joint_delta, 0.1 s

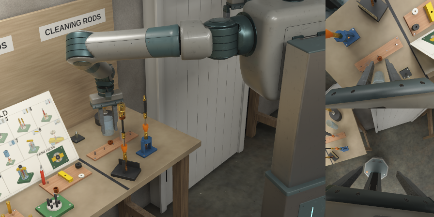R joints 102 18 -76 132 -70 95 -64, 362 -28 456, 0 0 -100, 0 -100 0, 128. L joints 85 65 -122 96 83 -54 -146, 514 494 81, -1 0 -100, 0 100 0, 42. Torso joints 867. Base. Camera -1003 885 1032, 81 -34 -48, -40 -92 -2

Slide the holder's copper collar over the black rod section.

R502500502499503501500500 L461485505475488533503500 T499 B500500500
